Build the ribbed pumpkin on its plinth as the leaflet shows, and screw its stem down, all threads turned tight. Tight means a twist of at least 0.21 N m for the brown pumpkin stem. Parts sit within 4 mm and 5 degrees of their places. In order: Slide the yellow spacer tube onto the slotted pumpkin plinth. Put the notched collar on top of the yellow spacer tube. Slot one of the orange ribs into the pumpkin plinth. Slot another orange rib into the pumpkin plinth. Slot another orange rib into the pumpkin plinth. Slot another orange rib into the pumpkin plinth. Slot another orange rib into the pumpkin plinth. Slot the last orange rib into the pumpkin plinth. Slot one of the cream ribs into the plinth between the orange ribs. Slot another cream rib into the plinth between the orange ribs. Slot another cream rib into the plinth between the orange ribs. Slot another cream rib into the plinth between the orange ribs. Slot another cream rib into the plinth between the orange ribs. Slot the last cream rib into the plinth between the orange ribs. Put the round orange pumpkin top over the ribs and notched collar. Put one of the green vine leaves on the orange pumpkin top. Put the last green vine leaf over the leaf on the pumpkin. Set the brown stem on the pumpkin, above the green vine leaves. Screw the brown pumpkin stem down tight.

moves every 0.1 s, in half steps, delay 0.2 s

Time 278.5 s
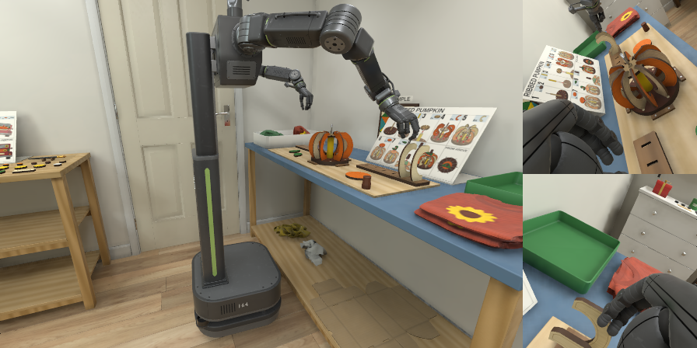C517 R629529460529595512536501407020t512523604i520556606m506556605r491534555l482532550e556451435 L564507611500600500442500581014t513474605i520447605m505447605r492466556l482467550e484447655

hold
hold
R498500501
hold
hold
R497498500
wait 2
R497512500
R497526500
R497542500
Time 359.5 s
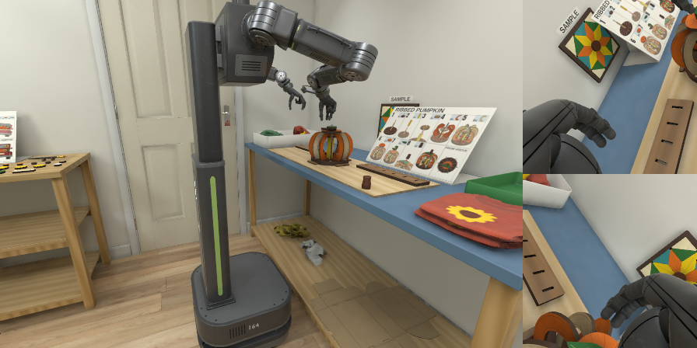C517 R578518546500600500573500568040t513513604i520566605m505566605r492534556l482533550e579469456 L553507621500600500403500522058t513496605i520426605m505425605r491466555l482467550e460441628

R499522498e499500506
R499536498e498504504
R500542497t500503500i500497500m500498500
R499540496t500505500i500495500m500495500
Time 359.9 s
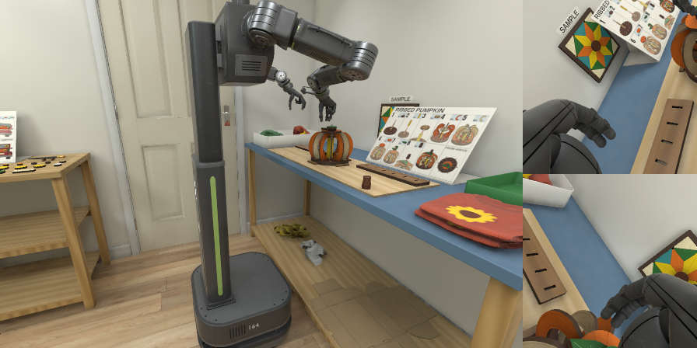C517 R578520546500600500573500569040t513513604i520565605m505566605r492534556l482533550e579469456 L553507621500600500403500522058t513496605i520426605m505425605r491466555l482467550e460441628

R499534496t500505500i500495500
R498522497t500505500i500495500m500495500
Rt500504500i500495500m500495500
Rt500504500i500495500m500495500
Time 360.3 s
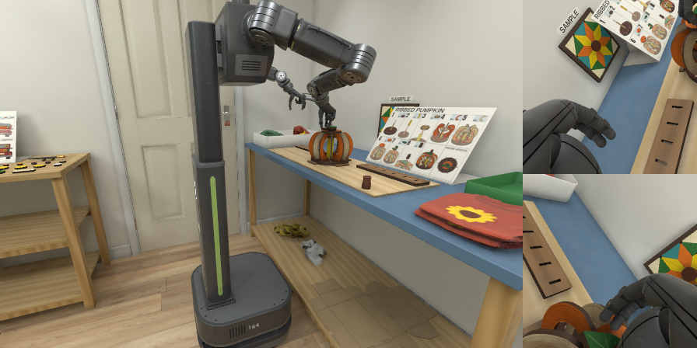C517 R578527546500600500573500569032t513517604i520561605m505562605r492534556l482533550e578471456 L553507621500600500403500522058t513496605i520426605m505425605r491466555l482467550e460441628

Rt500504500i500495500m500495500
Rt500504500i500495500m500501500
Rt500499500i500494500m500501500
Ri500494500
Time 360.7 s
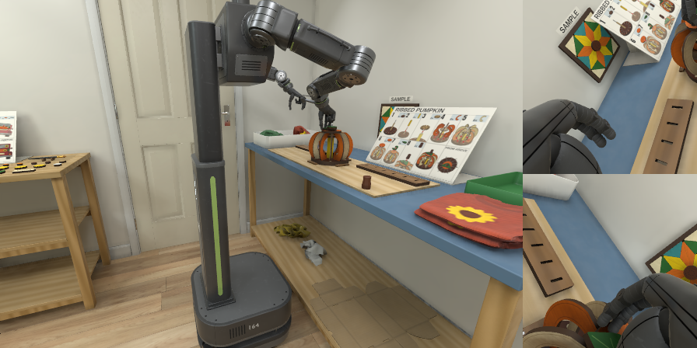C517 R578528546500600500573500569024t513520605i520556605m505558605r492534556l482533550e578472456 L553507621500600500403500522058t513496605i520426605m505425605r491466555l482467550e460441628

Ri500494500
Ri500494500
Ri500494500
Rt500503500i500497500m500499500
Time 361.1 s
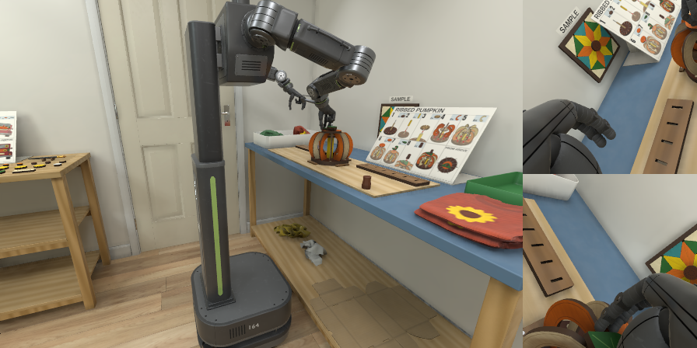C517 R578528546500600500573500569022t513520605i520549606m505559606r492534556l482533550e578472456 L553507621500600500403500522058t513496605i520426605m505425605r491466555l482467550e460441628

Rt500508499i499497498m500497499r500500498l501500499
Rt500507499i499499498l501500498
Rt500507498i499497498m500496499r500500497
Ri499496499l500500498
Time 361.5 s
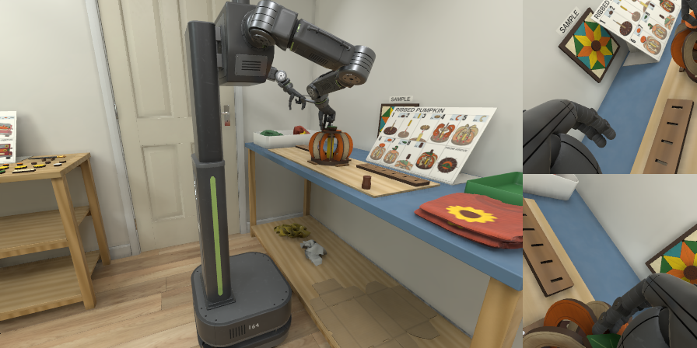C517 R578528546500600500573500569019t513520605i520545606m505558605r492534556l482533550e578472456 L553507621500600500403500522058t513496605i520426605m505425605r491466555l482467550e460441628

Rt500507498i499495498m500496499r500500498l500500498
R500498497500504500500i499495499r500500498l500500498
R502498499500510500500t500508499r500500498l500500498
R504498502500518500500r500500498
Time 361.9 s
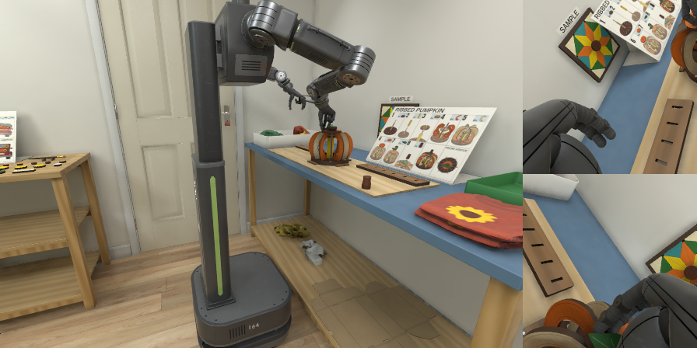C517 R577528546500600500573500569017t513521604i520546605m506557605r492534553l482533548e578472456 L553507621500600500403500522058t513496605i520426605m505425605r491466555l482467550e460441628

R507498502500522500500l500501498
R506498501502522499500i499495498r500501498e499500521
R504498499502518499500t500508498
R502498499t500509498l500501499
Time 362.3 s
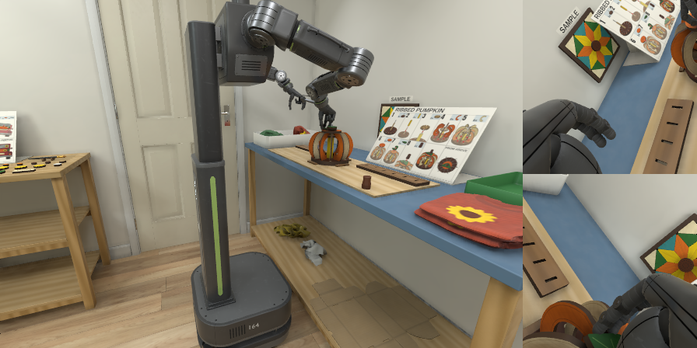C517 R578528547499600500578501562017t513522605i520545606m506557605r492534550l482533546e577473458 L553507621500600500403500522058t513496605i520426605m505425605r491466555l482467550e460441628

Rr499501499
hold
Rm499496499
Rt500510498r500501499l500500499
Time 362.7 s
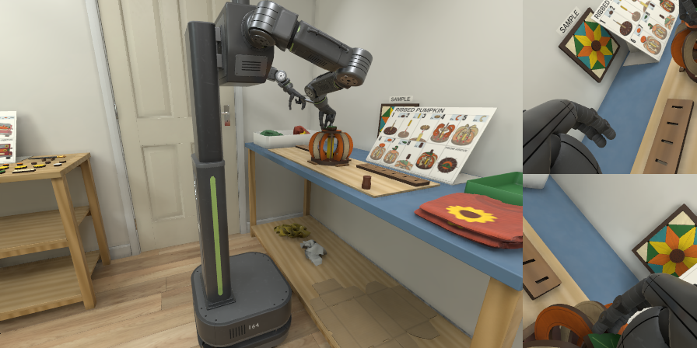C517 R579528547500600500583500556017t513522605i520545606m506557605r491535549l482535544e577473460 L553507621500600500403500522058t513496605i520426605m505425605r491466555l482467550e460441628

hold
R499498496500496500500r500501499
R498498494500494500500
R498498494500494500500r500500499l500501500
hold
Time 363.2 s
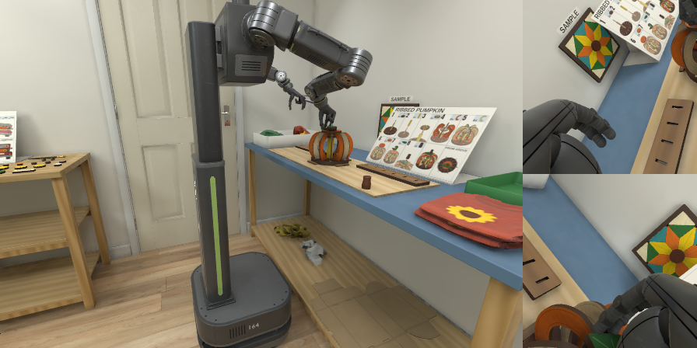C517 R579528547500600500583500556016t513522605i520545606m505557605r492536548l482535543e577473460 L553507621500600500403500522058t513496605i520426605m505425605r491466555l482467550e460441628

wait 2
Rt500505499i499497499m500498499
R500496497t501500500i500499500m500499500
Rt500499500i500501500m500501500
Rt500498500i500502500m500502500
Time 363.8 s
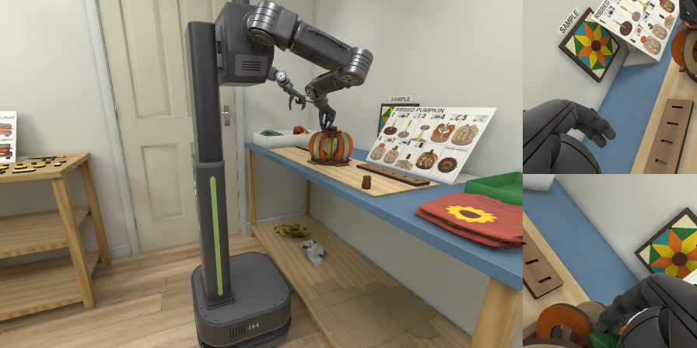C517 R579528547500600500581500558016t513522605i520545606m505557605r492536547l481535543e577472459 L553507621500600500403500522058t513496605i520426605m505425605r491466555l482467550e460441628

Rt499498500i500503500m500503500
R498498497t500498500i500503500m500503500
Rt499493500i500512500m500508500r500500502l500500501
R498496497t500492500i500516500m500509500r500499503l501498504e504490505
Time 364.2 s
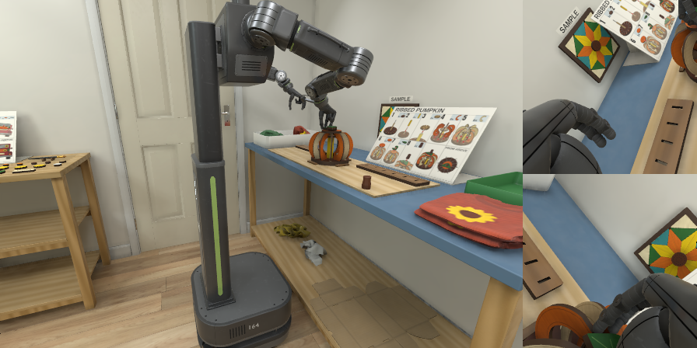C517 R579528547500600500581500558021t513520605i521548606m505559605r492536547l481535543e577472459 L553507621500600500403500522058t513496605i520426605m505425605r491466555l482467550e460441628

R499484498t500495500i499515500m500506500r500498506l500499503e509474508
R499470498m500501500l501498504e516454511
R499452498m500498500r500500503l500500502e519442511
R498444494r500500502e521430504
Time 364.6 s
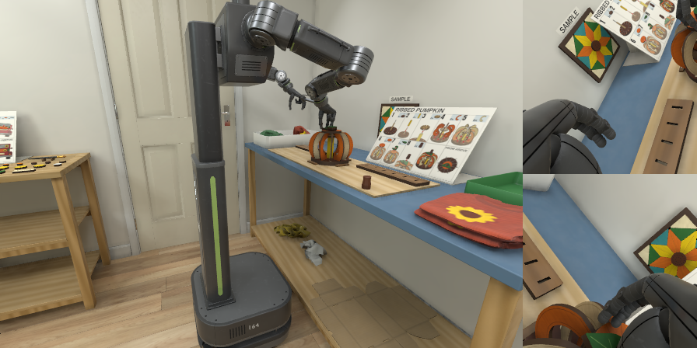C517 R579527547500600500581500558039t513513605i521562606m505567606r492535550l482534546e578470460 L553507621500600500403500522058t513496605i520426605m505425605r491466555l482467550e460441628

R502448473500494500500t500498500i500502500m500501500r500500502l500500501e520424487
R504460446500488500500l500500501e517432454
R510476411498480501500e511450410
R512488385498472501500r500500501l500500501e499474372
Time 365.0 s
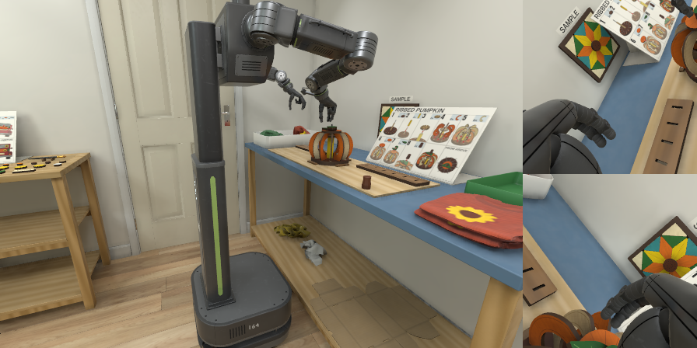C517 R579518546500600501581500559041t513513605i520566606m505566606r492534554l482534548e582459460 L553507621500600500403500522058t513496605i520426605m505425605r491466555l482467550e460441628

R513496366498468501500
R513500361500466500500
R513502361500466500500l501499501
R513508361500466500500
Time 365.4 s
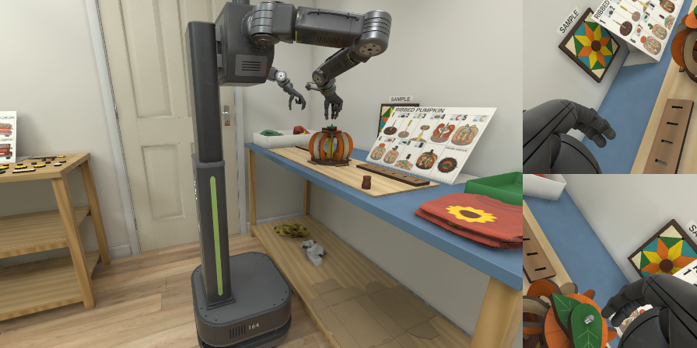C517 R581515528500600500571500570044t513511605i520567606m505568606r492534555l482534549e582452440 L553507621500600500403500522058t513496605i520426605m505425605r491466555l482467550e460441628

R515516362498466501500
R513526363498466501500e425472381
R514540368500466500500
R515550372500468500500
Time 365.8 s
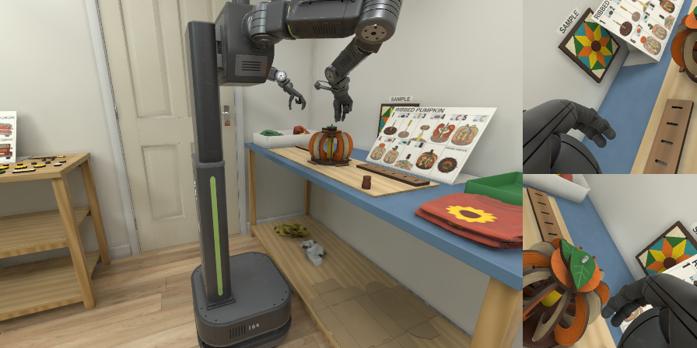C517 R583517504500600500555500584044t513511605i520567606m505568606r492534556l482533550e572449412 L553507621500600500403500522058t513496605i520426605m505425605r491466555l482467550e460441628

R514562378500470500500e436498433
R512570382500472500500e441510447
R512576385500474500500e453518463
R513578386499474498500
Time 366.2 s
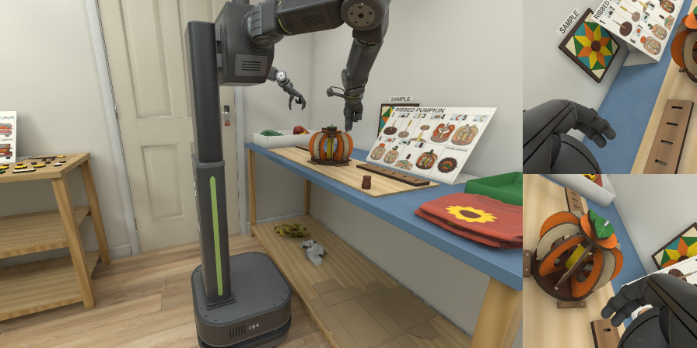C517 R585525481500600500537500593044t513511605i520567606m505568606r492534556l482533550e558446396 L553507621500600500403500522058t513496605i520426605m505425605r491466555l482467550e460441628

R514578388499472498500
R513576389499472498500
R511574393500472500500
R510568401500474500500
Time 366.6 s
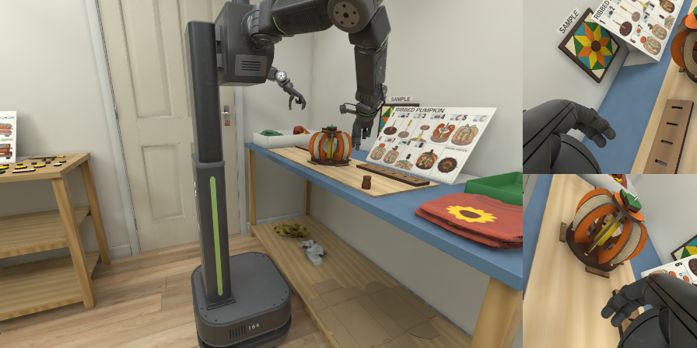C517 R587539461500600500521500598044t513511605i520567606m505568606r492534556l482533550e551449391 L553507621500600500403500522058t513496605i520426605m505425605r491466555l482467550e460441628

R507554424502480499500
R504536446500486497500
R501520472
hold
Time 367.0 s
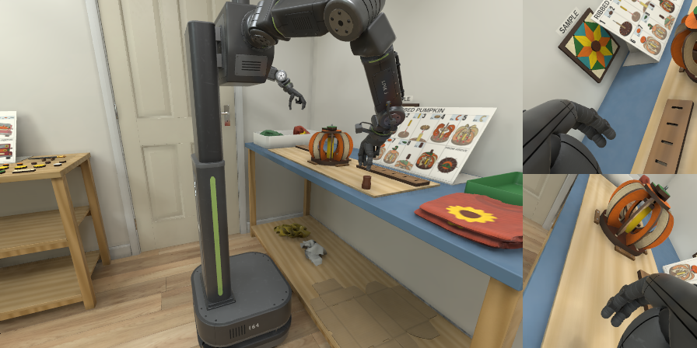C517 R589552443500600500506500600044t513511605i520567606m505568606r492534556l482533550e550454391 L553507620500600500403500522058t513496605i520426605m505425605r491466555l482467550e460441628

hold
hold
hold
hold
